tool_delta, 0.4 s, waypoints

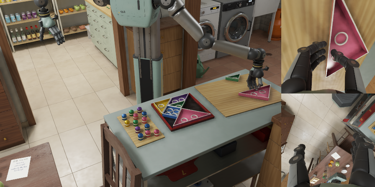R -578 563 1533, 0 100 0, 92 0 -39, 126, tips 0 -75 145, 23 74 147, 0 74 147, -23 74 147. L 708 958 1505, 3 100 -9, 34 -9 -94, 13, tips 0 16 145, 23 -13 147, 0 -15 146, -23 -13 147. Base. Camera 1817, -3 54 84, 100 6 0

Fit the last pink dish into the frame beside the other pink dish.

R500500500500500500500 L499500504500500500488t500494500i500508500m500507500r500508500 B500500500
